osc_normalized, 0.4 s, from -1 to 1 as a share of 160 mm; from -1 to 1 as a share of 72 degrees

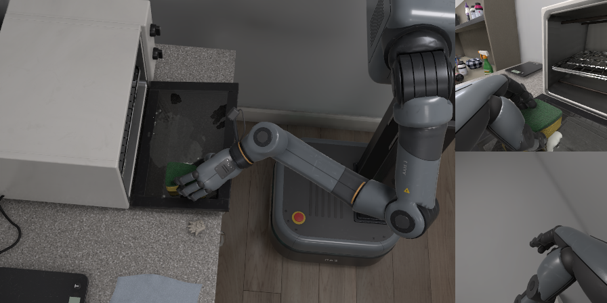R 533 -111 1385, 58 80 -14, 77 -48 43, 96, tips 17 -13 122, 29 106 124, 6 107 125, -18 107 121. L 504 291 944, 59 -15 -80, -50 -84 -21, 44, tips 17 -16 124, 26 -75 125, 6 -79 125, -15 -72 121. Camera 420 884 2312, 0 -44 -90, -100 -8 4

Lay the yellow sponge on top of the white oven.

[0.000, 0.000, 0.000, 0.000, 0.000, 0.000, -1.00, 0.000, 0.000, 0.000, 0.000, 0.000, 0.000, 0.000, 0.000, 0.000, 0.000, 0.000, 0.000, -0.002, -0.157, -0.004, 0.002, -0.001, -0.007, 0.44, 0.000, -0.011, -0.001, 0.000, 0.007, 0.000, 0.000, 0.000, 0.000, 0.000, 0.000, 0.000]
